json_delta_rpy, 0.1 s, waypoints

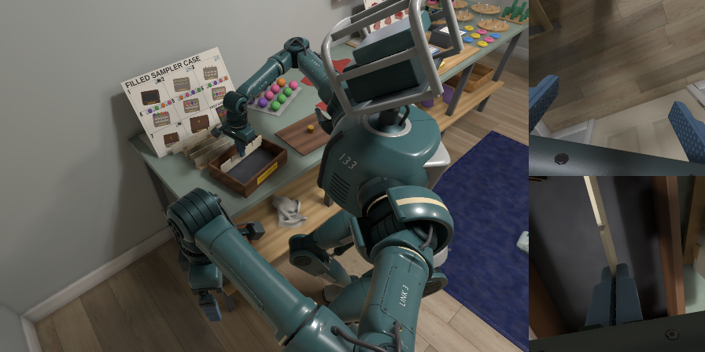R 373 -324 69, 0 0 -100, 73 -69 0, 2. L 408 274 269, 0 0 -100, 0 100 0, 110. Base. Camera 314 570 842, -2 -70 -71, -100 6 -4

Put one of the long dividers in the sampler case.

{"right": {"position": {"x": 0.1, "y": 0.1, "z": -18.0}, "rotation": {"roll": 0.0, "pitch": -0.1, "yaw": 0.0}, "grip": 0.00}, "left": {"position": {"x": 0.2, "y": -0.9, "z": -0.2}, "rotation": {"roll": 0.2, "pitch": -0.1, "yaw": 0.0}}, "base": {"forward": 0.4, "left": 0.4, "turn_left": 0.0}}
